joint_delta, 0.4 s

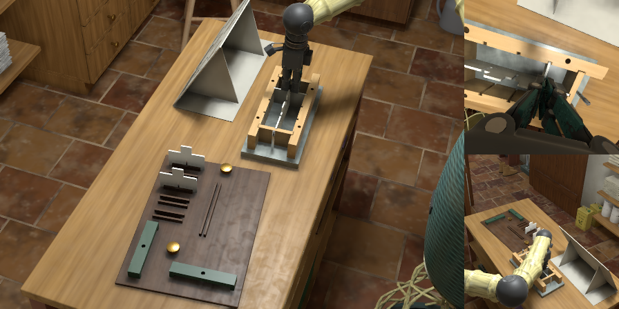R joints 137 61 39 116 105 74 43, 640 -373 102, 1 0 -100, 2 -100 0, 3. Torso joints 526. Camera 345 1178 1415, 20 -67 -72, -95 -31 2

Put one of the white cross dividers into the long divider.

R499500499499499498499497
